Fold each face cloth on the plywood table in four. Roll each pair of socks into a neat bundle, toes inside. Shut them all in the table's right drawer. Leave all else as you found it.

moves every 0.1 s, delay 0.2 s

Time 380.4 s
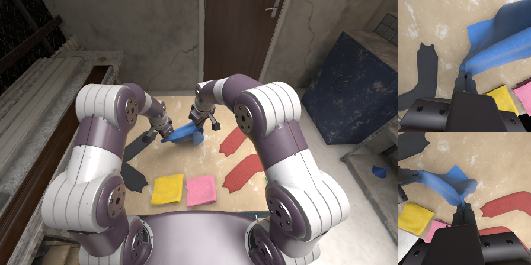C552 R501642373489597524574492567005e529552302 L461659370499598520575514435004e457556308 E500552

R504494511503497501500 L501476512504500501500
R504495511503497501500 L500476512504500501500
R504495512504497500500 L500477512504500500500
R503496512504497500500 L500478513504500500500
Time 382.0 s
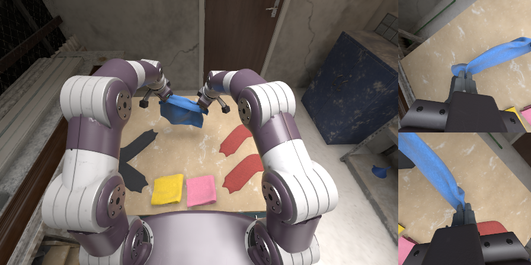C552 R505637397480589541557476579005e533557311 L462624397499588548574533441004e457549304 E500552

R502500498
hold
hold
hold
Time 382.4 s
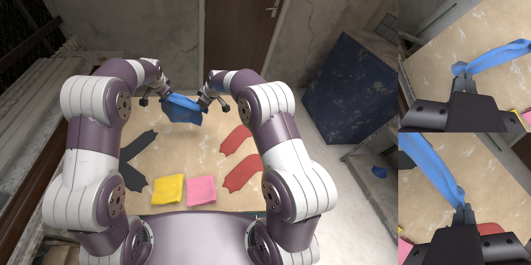C552 R505637398480588542556475579005e533558311 L462623398499587549574533442004e457549305 E500552

hold
hold
hold
hold
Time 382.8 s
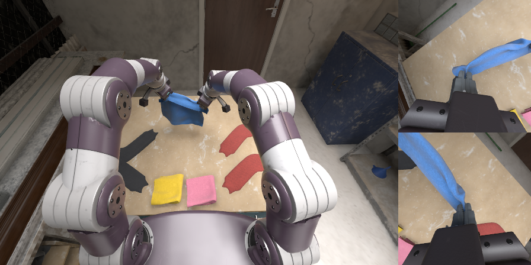C552 R505637398480588542556475579005e533558311 L462623398499587549574533442004e457549305 E500552

hold
hold
hold
hold
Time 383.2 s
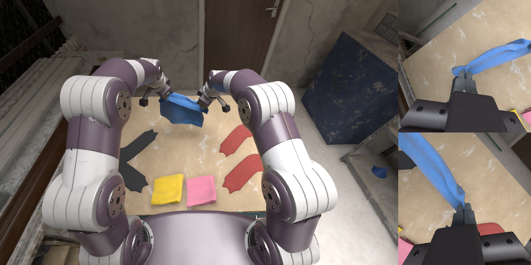C552 R505637398480588542556475579005e533558311 L462623398499587549574533442004e457549305 E500552

hold
hold
hold
hold
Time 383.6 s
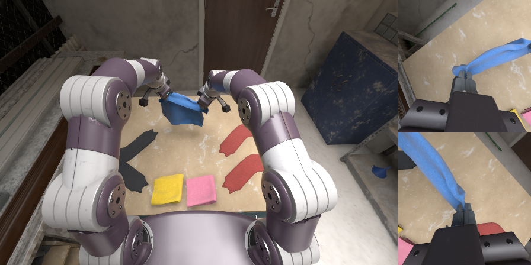C552 R505637398480588542556475579005e533558311 L462623398500587549574533442004e457549305 E500552

hold
hold
hold
hold
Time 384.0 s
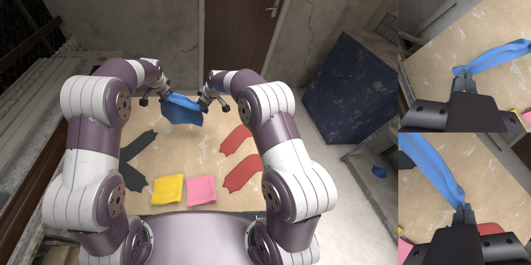C552 R505637398480588542556475579005e533558311 L462623398499587549574533442004e457549305 E500552

hold
hold
hold
hold
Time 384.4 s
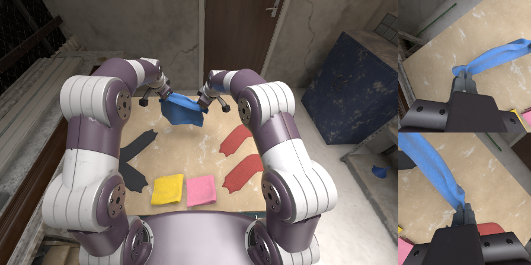C552 R505637398480588542556475579005e533558311 L462623398500587549574533442004e457549305 E500552

hold
hold
hold
hold
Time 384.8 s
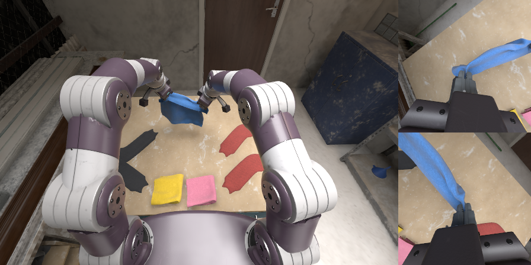C552 R505637398480588542556475579005e533558311 L462623398499587549574533442004e457549305 E500552

hold
hold
hold
hold
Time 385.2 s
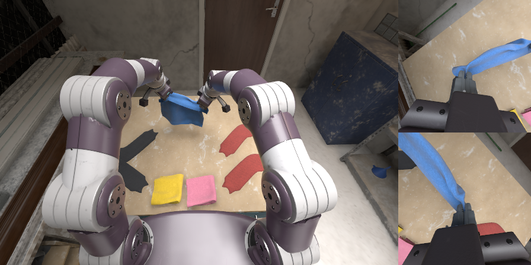C552 R505637398480588542556475579005e533558311 L462623398500587549574533442004e457549305 E500552

hold
hold
hold
hold
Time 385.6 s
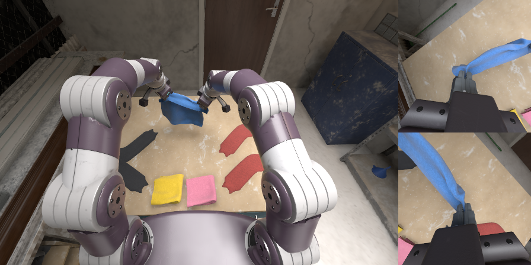C552 R505637398480588542556475579005e533558311 L462623398499587549574533442004e457549305 E500552

hold
hold
hold
hold
